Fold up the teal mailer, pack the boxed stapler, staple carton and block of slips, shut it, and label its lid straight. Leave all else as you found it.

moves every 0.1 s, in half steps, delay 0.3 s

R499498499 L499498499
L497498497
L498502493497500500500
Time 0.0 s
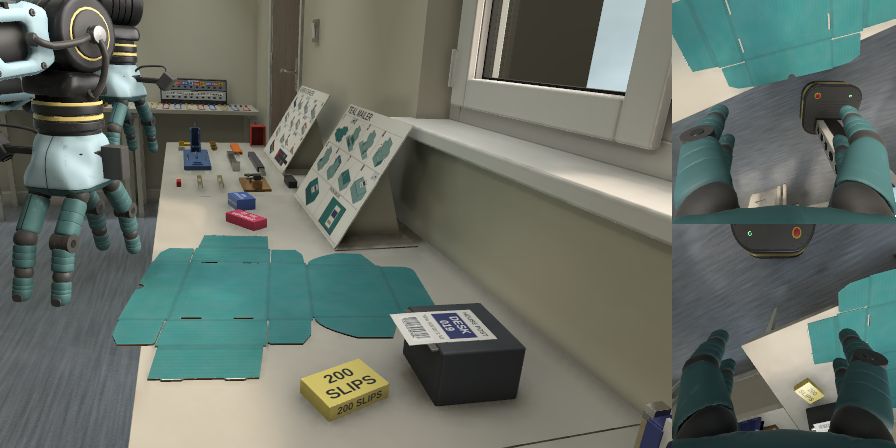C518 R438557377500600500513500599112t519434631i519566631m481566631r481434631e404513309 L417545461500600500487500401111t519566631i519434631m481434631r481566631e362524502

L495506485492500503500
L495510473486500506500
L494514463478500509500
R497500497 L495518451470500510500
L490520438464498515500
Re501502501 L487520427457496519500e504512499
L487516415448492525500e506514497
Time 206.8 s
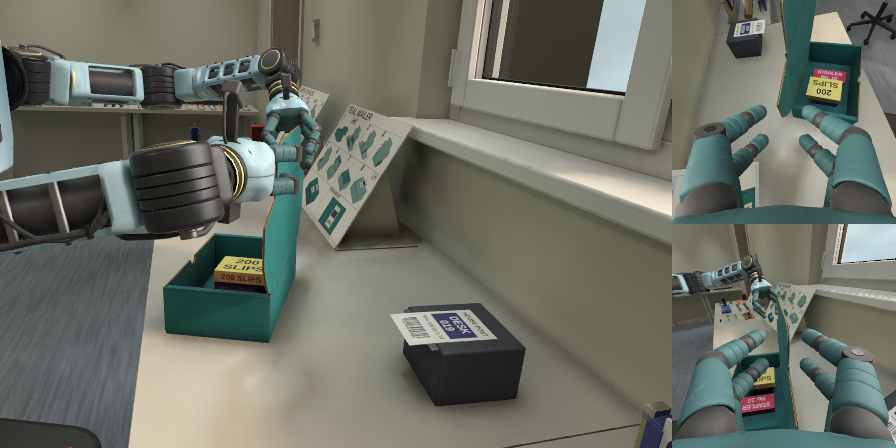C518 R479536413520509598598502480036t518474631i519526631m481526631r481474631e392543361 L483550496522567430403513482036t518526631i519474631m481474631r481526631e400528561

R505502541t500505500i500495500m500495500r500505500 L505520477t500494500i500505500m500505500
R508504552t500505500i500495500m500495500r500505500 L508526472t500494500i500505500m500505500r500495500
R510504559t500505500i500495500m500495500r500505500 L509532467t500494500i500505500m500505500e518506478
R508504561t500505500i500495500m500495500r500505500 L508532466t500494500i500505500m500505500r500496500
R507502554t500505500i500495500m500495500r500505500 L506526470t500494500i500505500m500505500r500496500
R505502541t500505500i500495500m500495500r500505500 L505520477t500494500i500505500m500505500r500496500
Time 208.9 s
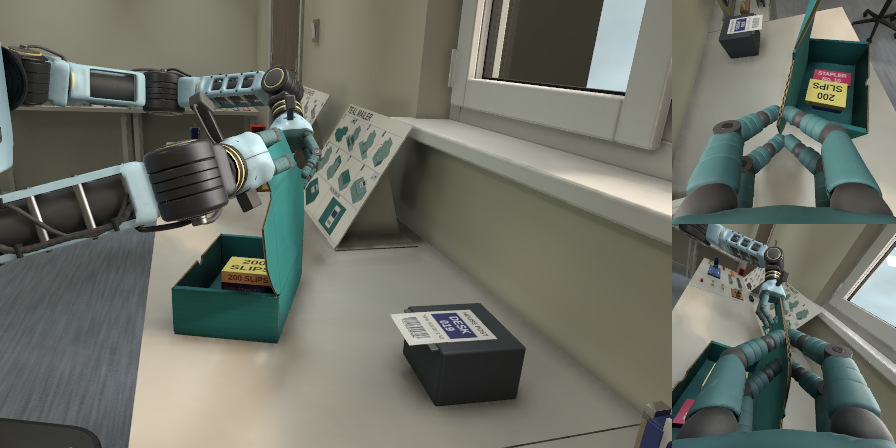C518 R476539430521508597582445487000t519496629i519508631m481506630r481493631e391551364 L486558487522568430403513482000t518504630i519491630m481496630r481506630e403530556

R485532505471512406500
R490534504470514407500
R494534503467518407500
R500536500464518410500t500519488i500466476r500534474
R504534501461520410500e467530496
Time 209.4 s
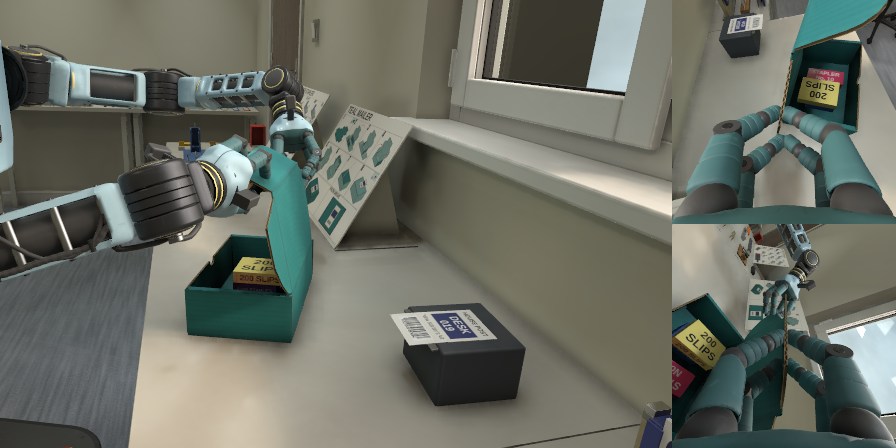C518 R472544431526508596530404500000t519496629i519508630m481506630r481493631e385558362 L486558487522568430403513482000t518504630i519491630m481496630r481506630e403530556

R508530500462520416500
R510526498465518427500i500468478
hold
R503504497496508487500
R496490499513502527500i500469480
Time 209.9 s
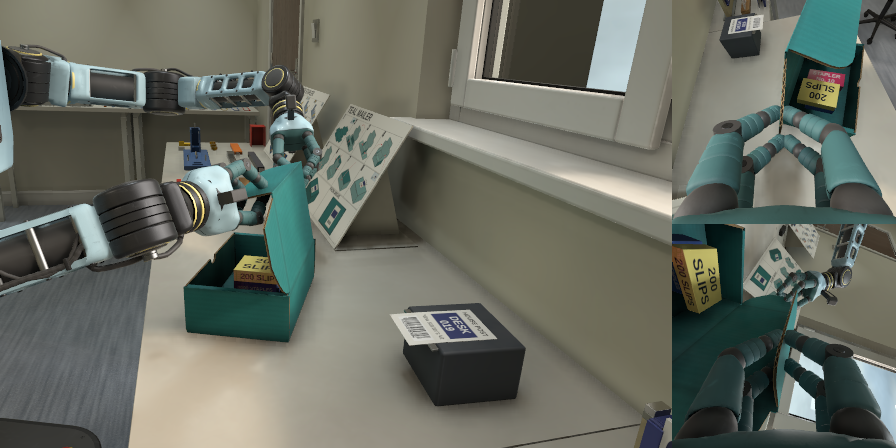C518 R472551431540509591468408523000t519494629i519506629m481506630r481493631e378565362 L486558487522568430403513482000t518504630i519491630m481496630r481506630e403530556

R493478499528498555500
R491470497535494576500
R494466497537492586500
R497464497536490590500e531466499
R501464496533490590500e533462501
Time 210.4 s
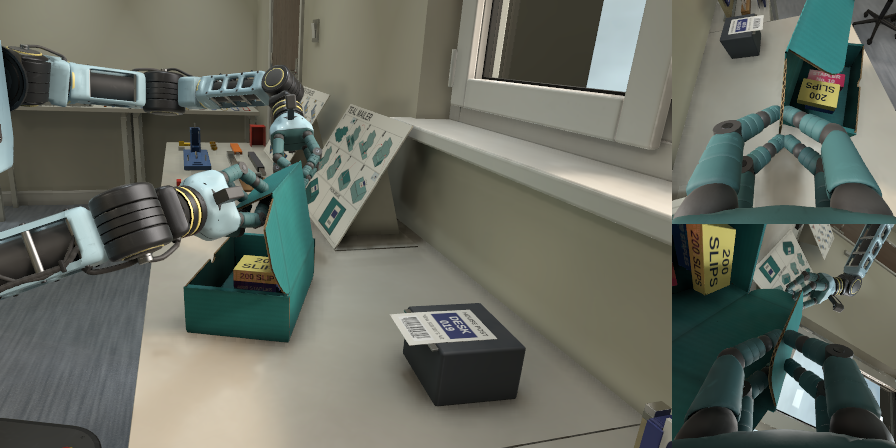C518 R473552431542510590463411527000t519493630i519506629m481506630r481493631e378565362 L486558487522567430403513482000t518504630i519491630m481496630r481506630e403530556

R501470496527492579500
R501476496521494562500
R500486497513498538500
R500492497
hold
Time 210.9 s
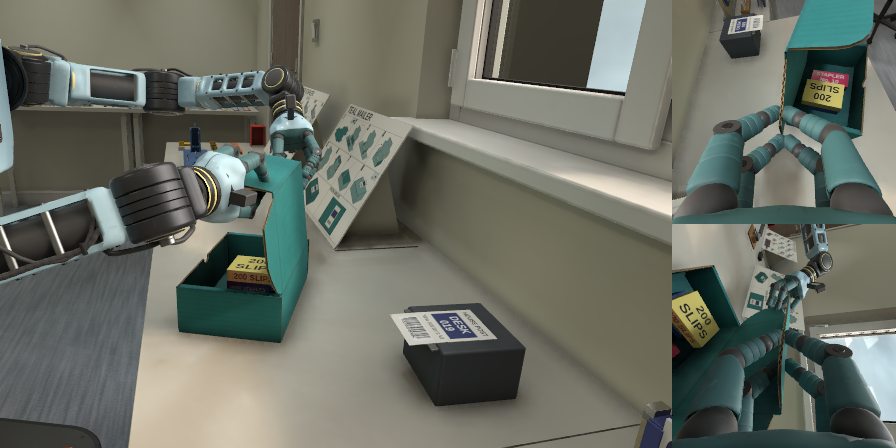C518 R472546431527510596521402504000t519494630i519506629m481506630r481493631e384558362 L486558487522568430403513482000t518504630i519491630m481496630r481506630e403530556

hold
Lt500479487i500533477
hold
Rt500511495i500483491m500483490r500519489
Rt500499500i500499500m500501500r500501500
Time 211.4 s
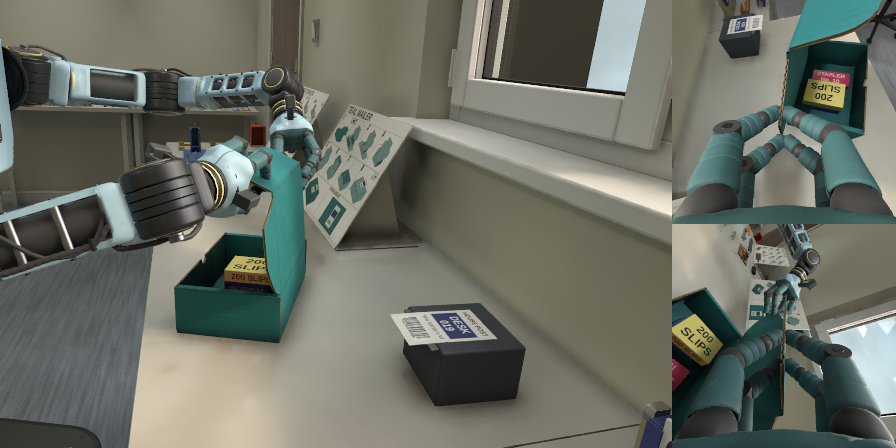C518 R473544431525508597537407499000t519494630i519506630m481506630r481493631e386557362 L486558487522568430403513482000t518504630i519491630m481496630r481506630e403530556

Rt500498500i500502500m500502500r500498500
Rt500496500i500504500m500504500r500496500
Rt500490500i500510500m500511500r500489499
Rt500483501i500519500m500518500r500482499
Rt500486501i500515500m500515500r500486500
Ri500509500m500509500
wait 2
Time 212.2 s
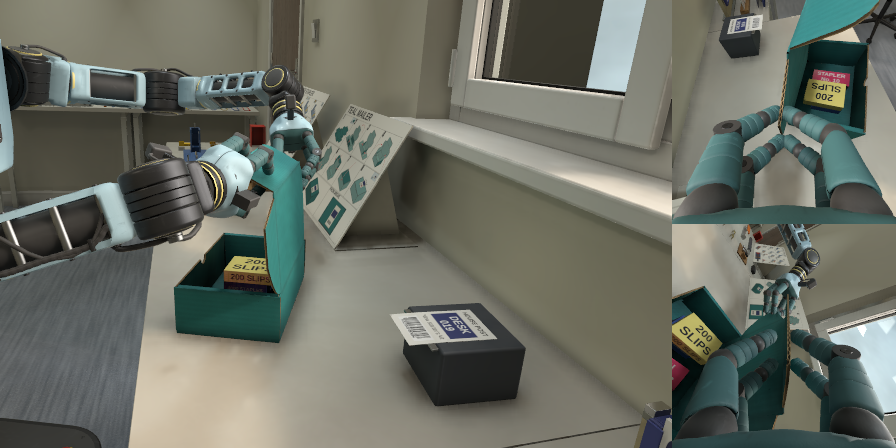C518 R473544430525508596537407499019t519482630i519517631m481517631r481482631e386557362 L486558487522568430403513482000t518504630i519491630m481496630r481506630e403530556

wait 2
R496498493
R493496482
R486494459
R480492434
R477492417499502507500
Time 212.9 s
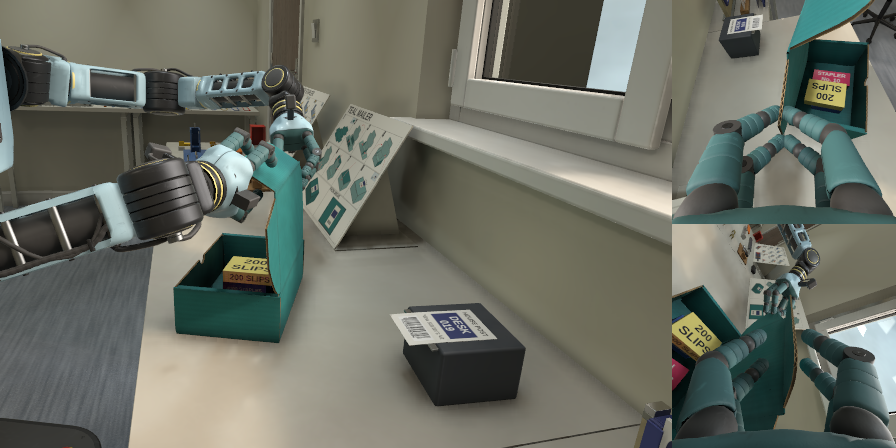C518 R473544430525509596537407499035t519474631i519526631m481526631r481474631e386557362 L486558487522568430402513482000t518504630i519491630m481496630r481506630e403530556

R479494413497508517500
R483494420492518534500e464472446
R489496431488530555500e463458440
R495498439484540571500e468442438
R498500445483544581500
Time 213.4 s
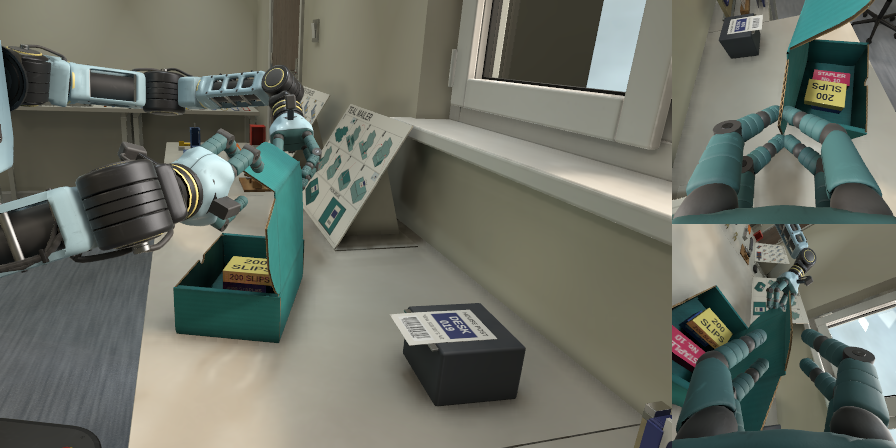C518 R469543416527511596541409499035t519474631i519526631m481526631r481474631e381556356 L486558487522568430402513482000t518504630i519491630m481496630r481506630e403530556

R500500448483548584500
R500500448483548587500
R503500450485548585500
R505502455485546582500
R512512464486540570500
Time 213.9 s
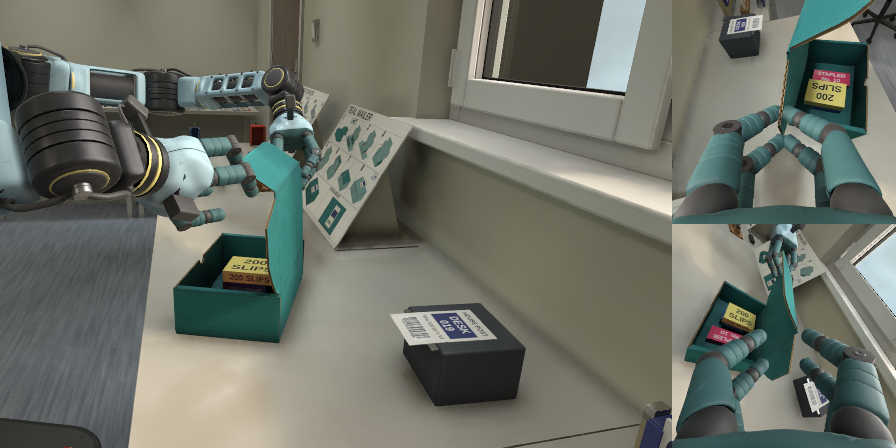C518 R469544404540539583580441489035t519474631i519526631m481526631r481474631e375545344 L486558487522568430402513482000t518504630i519491630m481496630r481506630e403530556

R522526483488530550500
R527536498492518528500
R526536508
R519526510499504504500
hold
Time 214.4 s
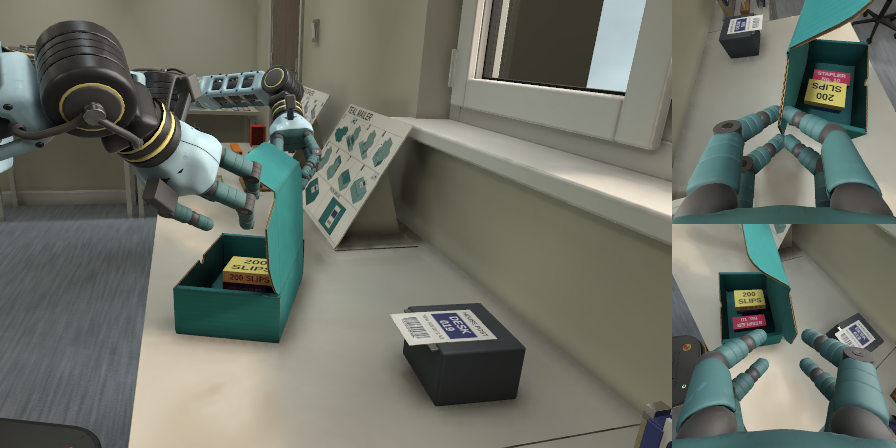C518 R472547396535565567593483468035t519474631i519526631m481526631r481474631e380535345 L486558487522568430403513482000t518504630i519491630m481496630r481506630e403530556

hold
hold
hold
hold
hold
R499498499
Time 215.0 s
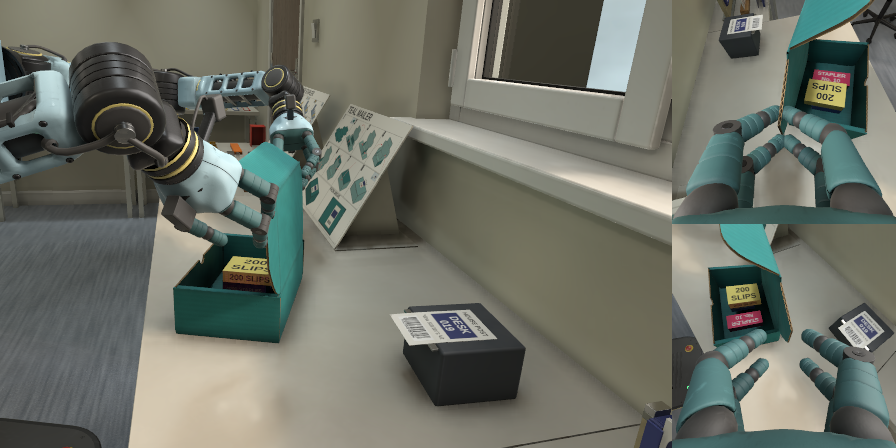C518 R475551397534567566593486466035t519474631i519526631m481526631r481474631e384536348 L486558487522568430403513482000t518504630i519491630m481496630r481506630e403530556

hold
Li499533476
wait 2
R502504507t500505500i500496500m500496500r500505500
R507510513 L499498501
R513522524t500505500i500496500m500496500r500505500 L499498504500498500500
R518528531t500505500i500496500m500496500r500505500
R520530534t500505500i500496500m500496500r500505500 L499500504500496500500
R518526531t500505500i500496500m500496500r500505500 L499500504
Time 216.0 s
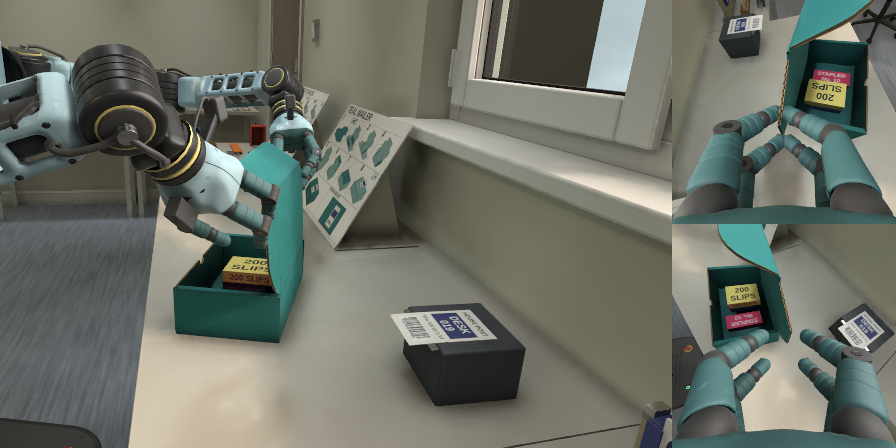C518 R476552398534567566593487466029t519478631i519523631m481523631r481477631e384536349 L486558487522568430403513482000t518504630i519491630m481496630r481506630e403530556

R512518522t500505500i500496500m500496500r500505500
Rt500505500i500496500m500496500r500505500
Rt500505500i500496500m500496500r500505500
Rt500505500i500496500m500496500r500505500
Rt500505500i500496500m500496500r500505500
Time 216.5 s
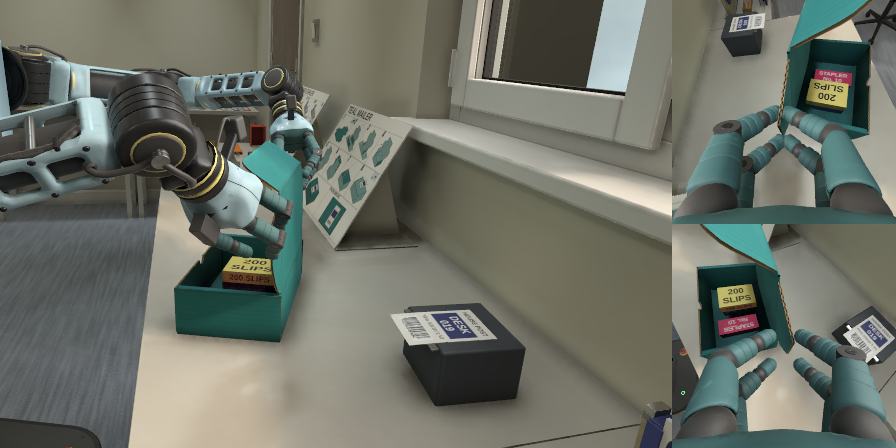C518 R480558403534567566593487466017t519485631i519518631m481518631r481484631e388538353 L486558488523568430403513480000t518504630i519491630m481496630r481506630e403530556

Rt500505500i500501500m500496500r500505500 L497498500500498500500
R492500503500504500500t500505500m500496500r500505500 L494498500499494501500t501480488i499533476
R485500505501512501500t500503500m500496500r500505500 L486500497499486501500i499533476
R469502512503530506500m500496500e463502464 L469500492497468506500i499533476
R454502519506548508500m500496500r500502500 L452502484496450507500i499533476
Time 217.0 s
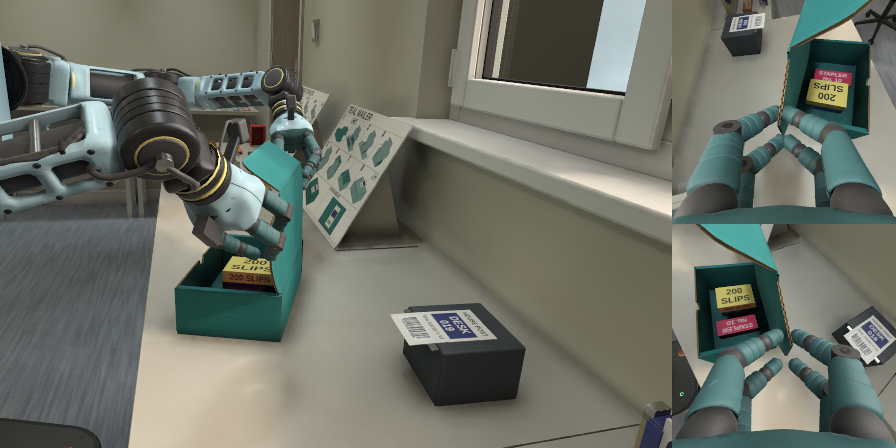C518 R480558404534567566593486466005t519493631i519514631m481512631r481491631e388538353 L486558488523568430403513480000t518504630i519491630m481496630r481506630e403530556

R443502534507564510500m500495500 L442502474495436511500t500480488i499533476
R441502546509570511500t500501500m500499500r500502499 L438502463495430511500
R449502559509574511500t500507497i500489496m500490495r500512494 L445502450495428511500i499534476
R462500569509574508500t500514492i500477489m500478487r500524486 L454502441495426509500
R476500574507576504500t500520487i500465480m500468477r500533476 L466502431494426506500i499534476
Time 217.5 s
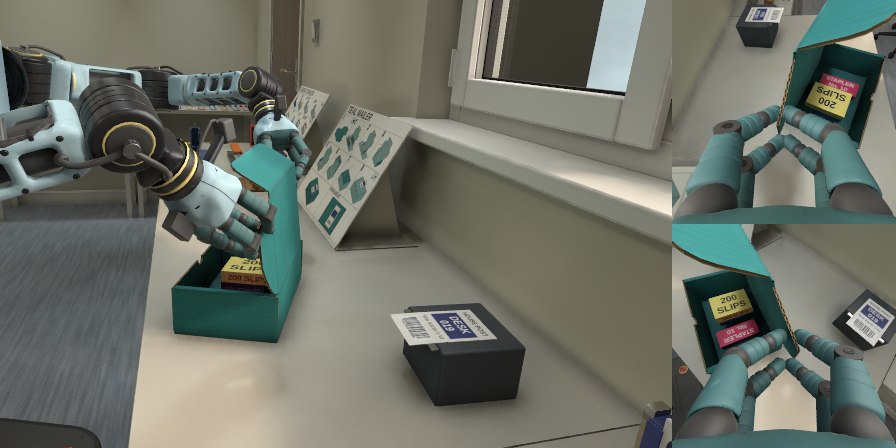C518 R475559407546568557583491445005t519496631i519517631m481508631r481494632e380538346 L480559486537568437410509457000t519504630i519491630m481496630r481506630e396529564

R486500578507576501500i500462477m500467475r500534474 L476502427494426503500i499534475e555494440
R491502569504570499500i500462476 L483504434494432500500i499533476
R488506555504556496500t501514491 L481506448496444496500i499532477
R472520534501524490500i500463478 L467520471497476489500
R456534516498492484500t501515490m500468477 L452534492500510483500t497477485i500533478
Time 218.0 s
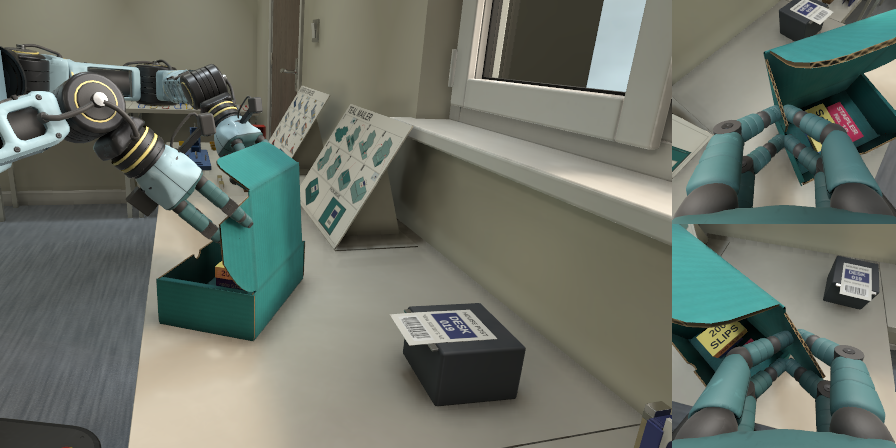C518 R467559419566569530543497410000t518503627i519517631m481506630r481497631e381539347 L472559476560569460443502418000t520505630i519492629m481496630r481506630e398527562

R448550502494466480500 L444548507501538479500
R448564494491454480500 L445558514505550477500
R455570490491456483500 L452560512507550479500
R467570488491462489500 L465554508507542484500
R493544490496478501500 L487526502504528496500
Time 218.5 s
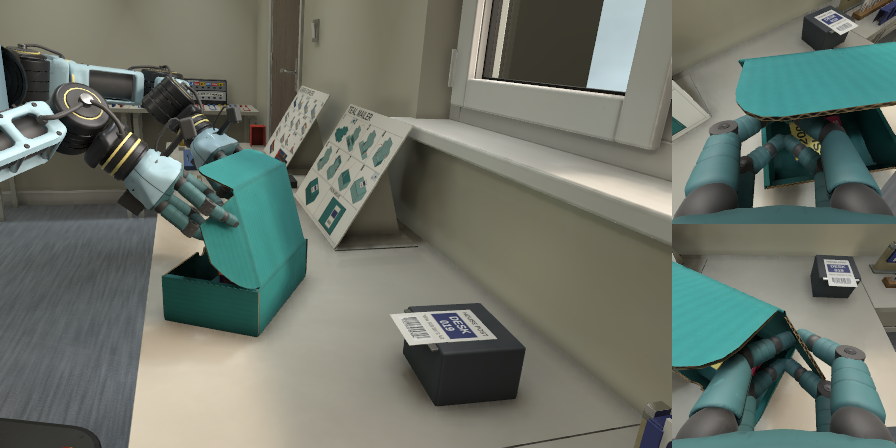C518 R462562424577561519527495404000t518505626i519518631m481506630r481497631e382542348 L466563472572562471459504409000t521504631i519489630m481496630r481506630e400529560

R515516490497490514500e506482497 L510496498504516507500e499480507
R535492481500496525500 L530470501505512518500e511460497
R546476469499490530500 L543454510506516523500
R549472455498476528500 L550454529506530520500
R546474444496462521500 L549460544506542514500
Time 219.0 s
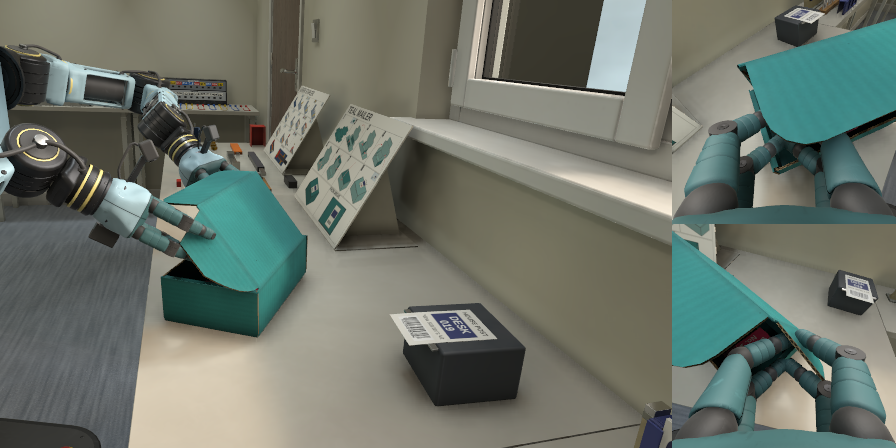C518 R455567423577554533547486413000t517504627i519518631m481506630r481497631e370542341 L460570476570556456441511420000t521505631i519489629m481496630r481506630e391532568

R537480441496458513500 L545470549504546507500
R530486446497462506500t501516489i500465480 L536478543504540501500t500477485i500530481
R518492456499476501500i500466478 L525486535501526499500
R509496464 L515492528501512499500
Lt498470482
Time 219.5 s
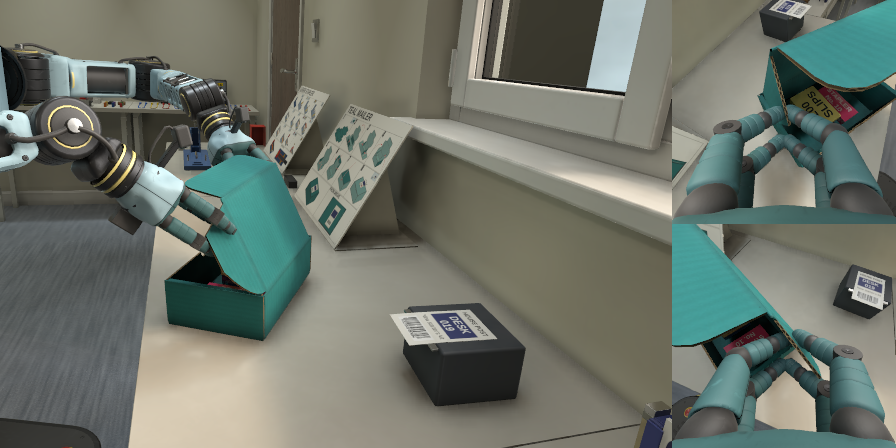C518 R463562416562565544563492423000t517500629i519514631m481506630r481497631e373535340 L468563480553566446425507434000t519508632i519496628m481496630r481506630e391524569

Li500523483
Lt500471483
R500500494 Li500524482
Rt501516490i500475485m500474483r500527482 L499500504t500478489i500519488m500526483r500475484
Rt500506497i500491496m500491495r500510495 Lt500492497i500507497m500510496r500491496
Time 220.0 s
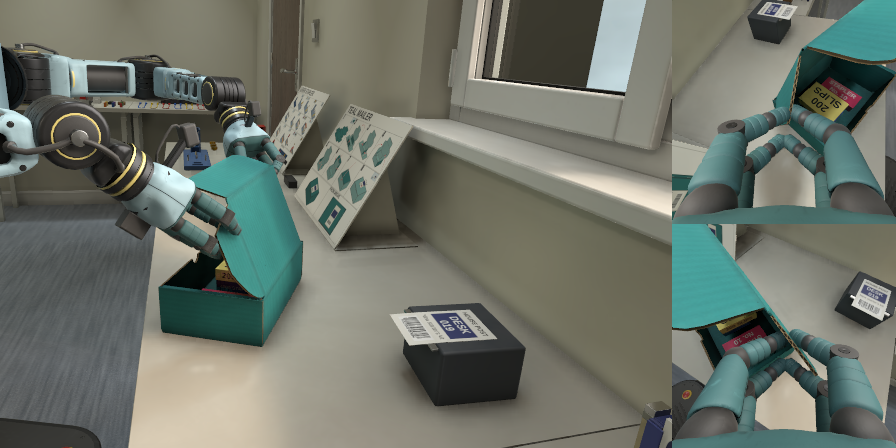C518 R465561411557565550571492430000t517498629i519513631m481506630r481497631e372534339 L471561484547566441418508443000t519511633i519499626m481496630r481506630e390524570

Rt500499500i500501500m500501500r500499500 Lt500501500i500499500m500499500r500501500
Rt500496500i500502500m500503500r500497500 Lt500503500i500497500m500497500r500503500
Rt500494501i500504500m500504500r500495500 Lt500504499i500495500m500495499r500504499
Rt501481501i500516499m500518500r500482500 Lt500514498i500479503m500483500r500515500
Rt501476501i500524499m500526500r500478500 Lt500517498i500475504m500479501r500519501
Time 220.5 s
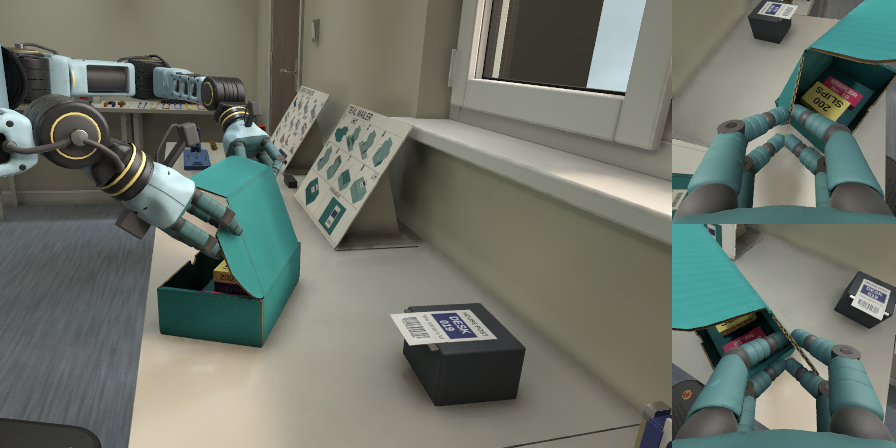C518 R465561411557566550571492430002t517497629i519515631m481508631r481495631e372534339 L471562484547566441418508443000t519514633i519497627m481494631r481508631e390524570

Rt501482501i500523498m500523500 Lt500512499i500481503m500482500r500516501
Ri500508500m500509500 Lt500504499r500510500
Rt500497500i500496500m500501500 Li500496501
Ri500490501 Lt500499500
hold
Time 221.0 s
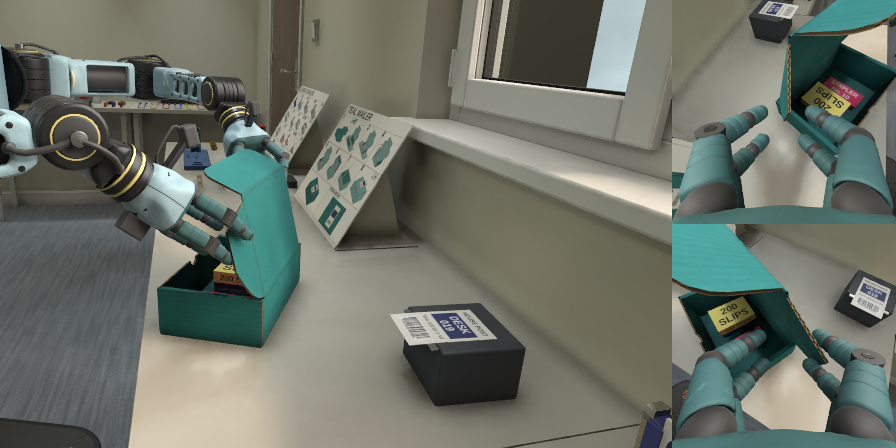C518 R465561410557566550571492430050t518473631i519539630m481531631r481474631e372534339 L471561484547566442418508443039t519530631i519474631m481474631r481526631e390524570

Ri500494500m500499500 Li500499500
Ri500495500
Ri500495500
hold
Rm500501501
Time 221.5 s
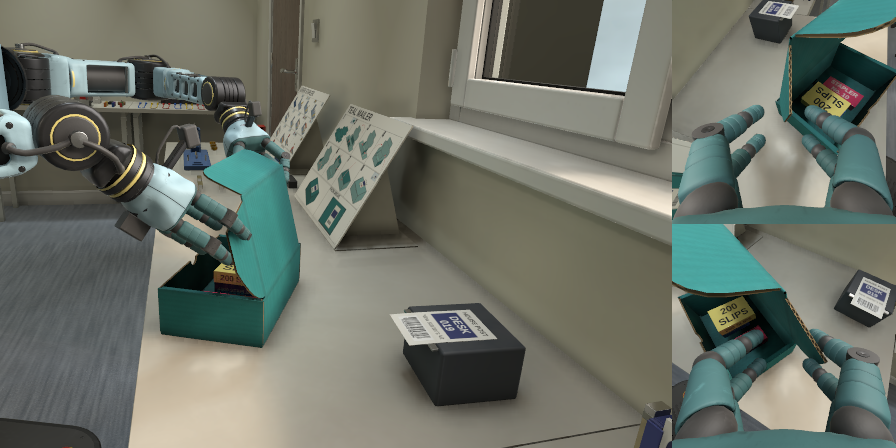C518 R465561410556566550571492430044t518471631i519531631m481529631r481471631e372534339 L471562484547566442418508443041t519529631i519471631m481471631r481529631e390524570

Ri500496499
Rm500502501
R496496499 L497496503
R491492495 L493490507
R481478485m500503500 L483478517
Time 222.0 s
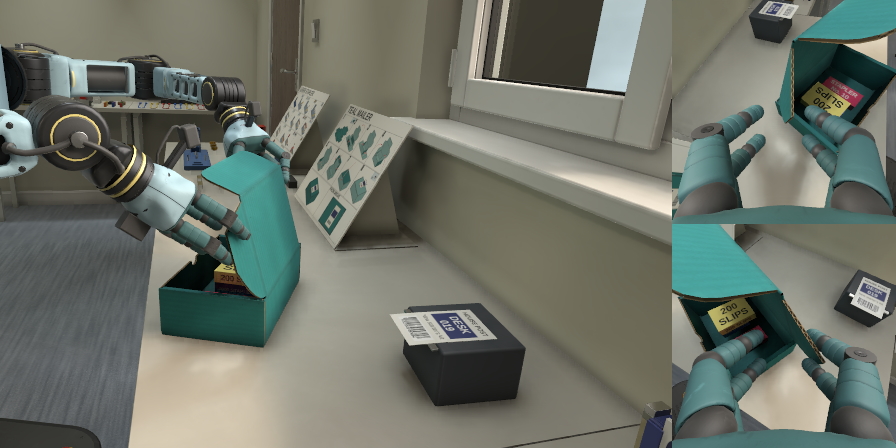C518 R465561410556566550571492430042t518471631i519529631m481528631r481471631e372534339 L471562484547566442418508443042t519529631i519471631m481471631r481529631e390524570

R470466477 L474466527
R461454468 L467456537
R458452465 L464454540
R463458467m500503500 L468458536
R471466475i500501500m500501500 L475468529
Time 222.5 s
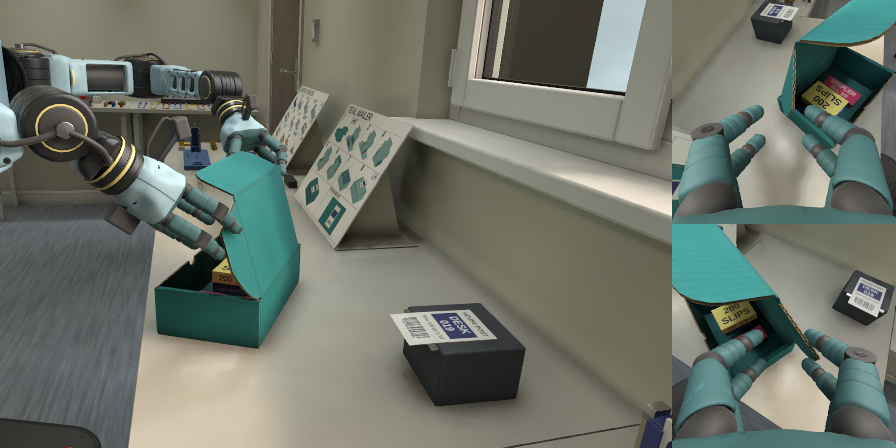C518 R463558408557566550571492430041t518471631i519528631m481528631r481471631e370533338 L469558487547566442418508443042t519529631i519471631m481471631r481529631e388523572

R481480485i500502500m500499500 L486478517
Rm500498500
hold
hold
R503500489497488497500t500505500i500496500m500495500r500505500 L501506493500504500500t500495500i500505500m500505500r500495500
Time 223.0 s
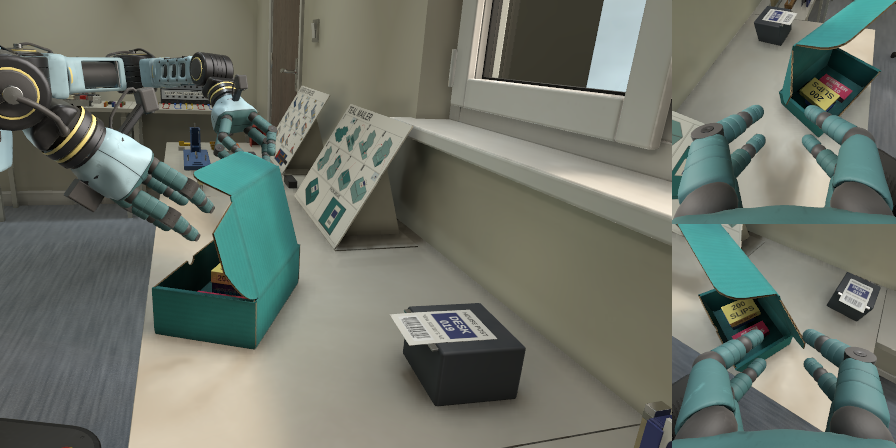C518 R456551402557566550571492430040t518471631i519528631m481531631r481471631e362529334 L464551494547566442418508443042t519529631i519471631m481471631r481529631e380522576

R508502477494476494500m500495500 L507512484500510500500
R516506460491462492500t500505500i500496500m500495500r500505500 L514520471499516499500t500495500i500505500r500495500
R522510454490454490500t500505500i500496500m500494500r500505500 L520526461500520497500t500495500i500505500m500505500r500495500
R523516467491460492500t500505500i500496501m500494500r500505500 L520530461500518497500t500495500i500505500r500495500
R522522488494472494500t500505500i500496501m500494500r500505500 L521530464501512499500t500495500i500505500m500504500r500495500
R520530511t500505500i500496500m500494500r500505500 L518528470500506500500t500495500i500505500m500504500r500495500
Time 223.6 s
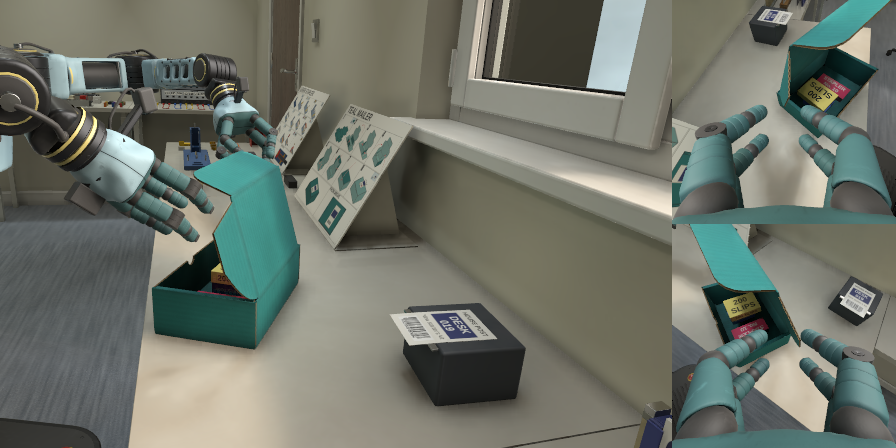C518 R457551399552566554578489438033t518476631i519525631m481525631r481476631e362530334 L465552492545566439416508446032t519524631i519475631m481475631r481525631e383522575

R520532525t500505500i500495500m500494500r500505500 L515526473t500495500i500505500m500504500r500495500e528502480
R522532529t500505500i500494500m500494500r500505500 L514526474t500495500i500505500m500504500r500495500
R520530531t500505500i500495500m500494500r500505500 L514524474t500495500i500505500m500504500r500495500
R516524524t500505500i500495500m500494500r500505500 L511520480t500495500i500505500m500504500r500495500
R509516517t500505500i500495500m500494500r500505500 L507514487t500495500i500505500m500504500r500495500
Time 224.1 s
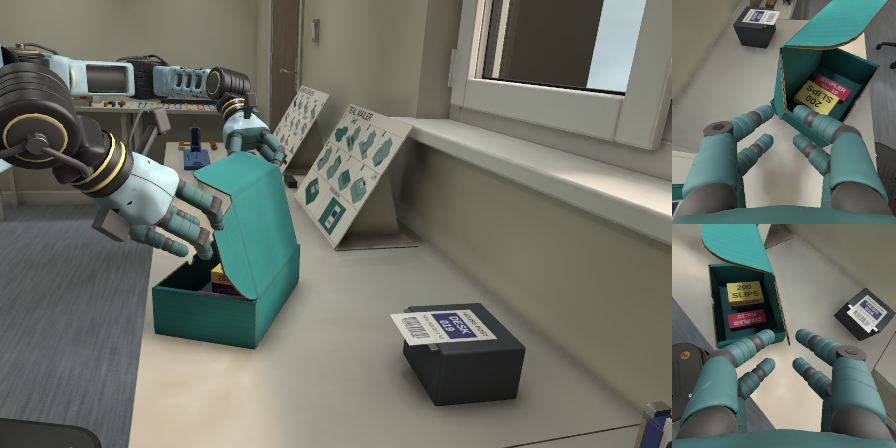C518 R462556397544566561588484455019t518484631i519519631m481517631r481483631e368533337 L469559484540566436412508454018t519517631i519483631m481481631r481518631e390524570

R503508508t500505500i500495500m500494500r500505500 Lt500495500i500505500m500504500r500495500
Rt500505500i500495500m500494500r500505500 Lt500495500i500505500m500504500r500495500
Rt500505500i500495500r500505500 Lt500495500i500505500m500504500r500495500
Rt500499500i500495500m500499499r500505500 Lt500500499i500500499m500504500r500495500
Rt500505497i500492496m500491495r500507496 L499500499i500500499m500504500
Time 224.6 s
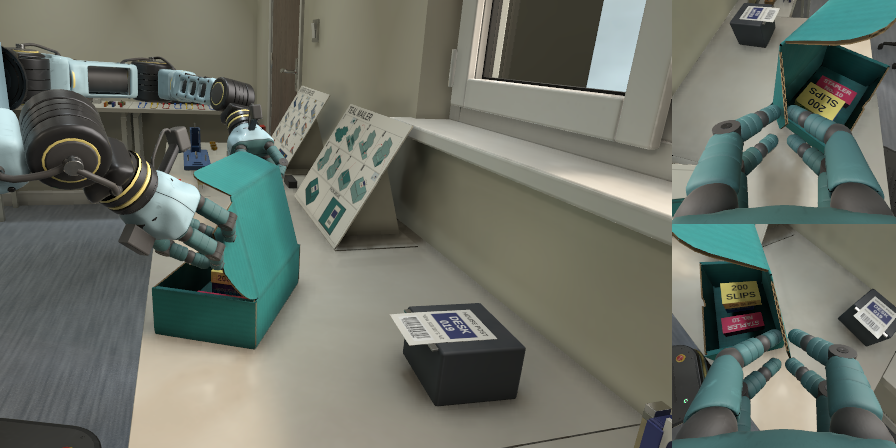C518 R466561402544566561588484455004t518491631i519511631m481508631r481490631e371535339 L472563480540566436412508454003t519509631i519490631m481486631r481511631e393525568

Rt500515492i500479488m500477487r500520488 Lt500500499m500504500
Rt500523486i500469478m500467477r500530478 Lm500505500
Rt500524485i500468476m500465474r500532476 Lt500497499i500506498m500506498r500494498
Ri500468477 Lt500488494i500520490m500519490r500480489
Lt500480488i500531480m500530479r500469478
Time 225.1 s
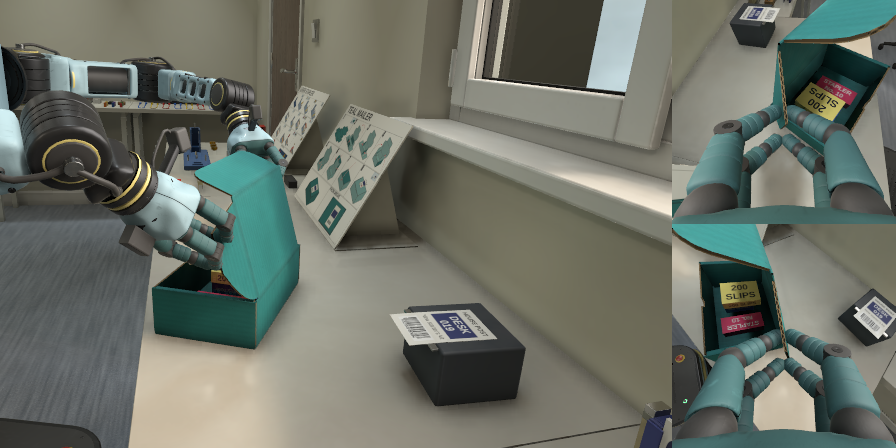C518 R466561402544566561588484455000t518493631i519507631m481506631r481495630e371535339 L472563480540566436412508454002t519508631i519490631m481491631r481505631e393525567

L496498501t500478486i500533476m500533475r500466474
R504498504500498500500 L494498506500496500500
R509498511501496501500 L490498510500490500500i500532477m500532476
R513500521503498503500e523498514 L482498513500480503500
R512502531504504504500 L473500513499470504500
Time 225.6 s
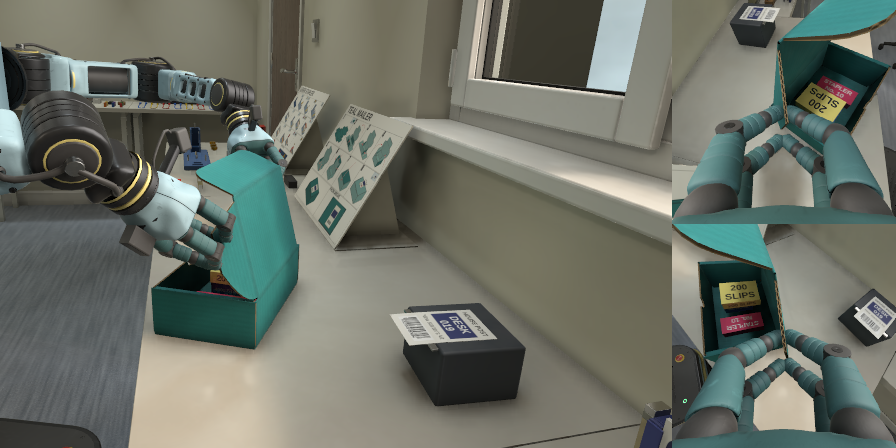C518 R466561402544566561588483455000t518494630i519506630m481505631r481496630e371535339 L472563480540566436412508454000t519506630i519493630m481494630r481504631e393525567

R499504535506520506500 L468500502499460507500
R484508540507536507500 L466502489497458506500
R470508540509550508500 L471500475499460504500
R463510545507556510500 L477500469497464503500
R464508552507560510500 L485498466499468501500
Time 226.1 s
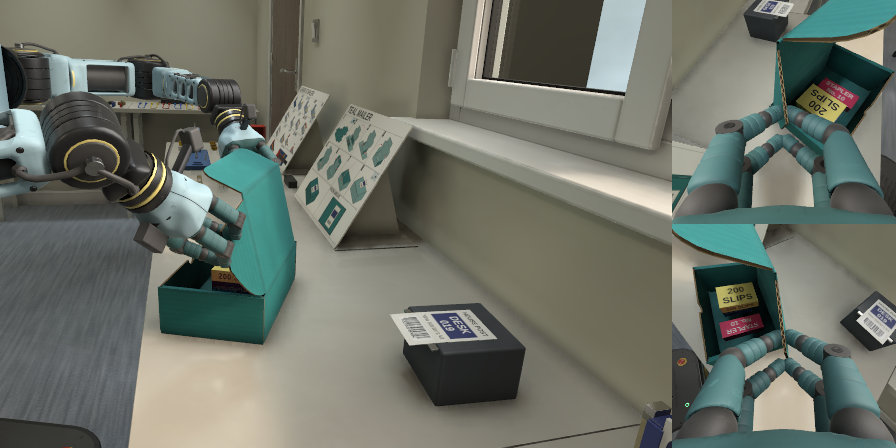C518 R468561406544566561587486453000t518494630i519506630m481505631r481496630e375535341 L469563483548566443420507441000t519506630i519493630m481494630r481504631e390523570

R471506559507560510500 L492496468497470500500
R483502564507562507500 L498494465499470501500
R494498564506562506500 L502492466497468503500e543494458
R507494559504564504500 L506490462499464504500
R512492554504562504500 L508490463499462504500
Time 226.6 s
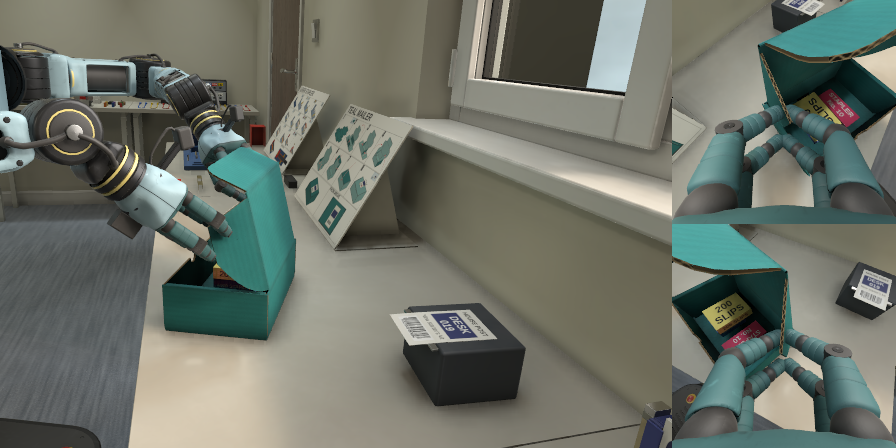C518 R462563414560567544563494423000t519494630i519507630m481505631r481495630e372534339 L465563478560567456438504421000t520507630i519493630m481494630r481504631e393523568

R514492544504554501500e571510568 L508490466499466501500
R511492535503542500500e556502557 L505490472499472501500
R506492523501524499500 L501492479
R500494514
hold
